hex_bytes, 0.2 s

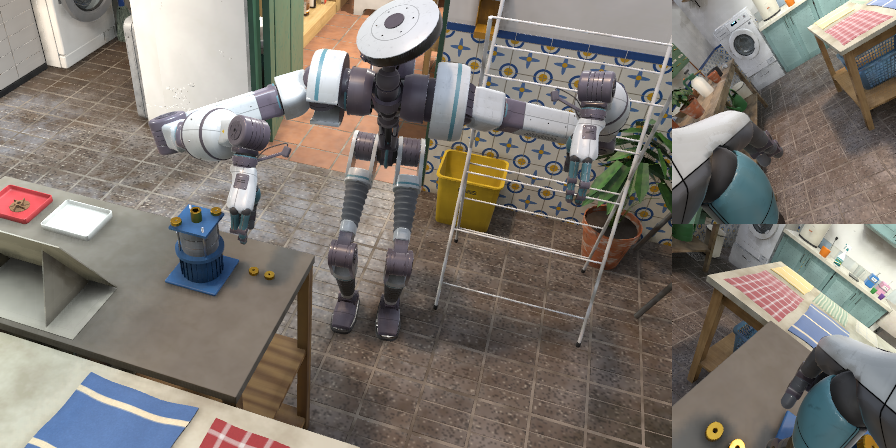R -190 1100 1329, 0 100 0, -21 0 -98, 23, tips 21 28 153, 22 88 155, 8 55 93. L 661 995 1446, 0 100 0, 17 0 98, 119, tips 21 14 152, 30 -130 154, 6 -130 154. Base. Camera 1253, 2 63 78, 100 -4 0

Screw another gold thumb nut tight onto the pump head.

8567FBA018027FD82FCDE800800800800800800800800800800800800800800800000800800800800800800800800800800800800
